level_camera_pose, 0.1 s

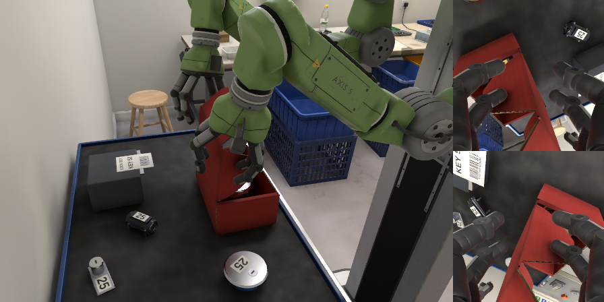R -57 344 692, -10 95 -30, 77 27 58, 50, tips 19 -33 147, 18 33 147, -18 33 146, -18 -33 147. L -2 345 500, -25 95 20, -96 -27 8, 50, tips 18 33 147, 18 -33 147, -18 -33 147, -18 33 147. Base. Camera 518, 1 53 85, 100 -2 0
R486586423490595470577527558050t500500500i500500500m500500500r500500500 L500586375475595520404473508050t500500500i500500500m500500500r500500500 B500500500

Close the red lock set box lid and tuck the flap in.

R490588424478592468573537557051m500500501 L503588376465592515408463509051m500500499
